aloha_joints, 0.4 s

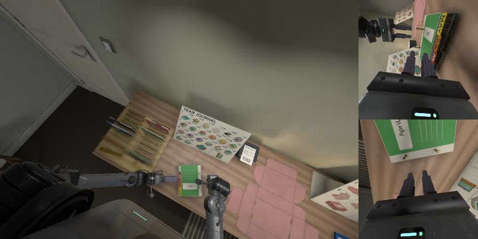R joints -27 3 -19 107 19 -80 61, 244 -156 100, -2 4 -100, 88 47 0, 24. L joints -17 31 -58 76 0 38 88, 168 34 89, 46 -87 -19, -4 19 -98, 20. Torso joints 754. Base. Head 29 68. Camera 210 27 982, 33 18 -93, 48 -88 0
[-0.295, 0.549, -1.004, 1.331, 0.007, 0.665, 1.542, 0.21, -0.470, 0.058, -0.328, 1.865, 0.339, -1.395, 1.062, 0.25, 0.754, 0.000, 0.000, 0.000, 0.499, 1.190]

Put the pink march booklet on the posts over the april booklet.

[-0.309, 0.833, -0.973, 1.735, -0.011, 0.473, 1.451, 0.21, -0.469, 0.059, -0.329, 1.864, 0.340, -1.395, 1.063, 0.25, 0.754, 0.000, 0.000, 0.000, 0.499, 1.190]
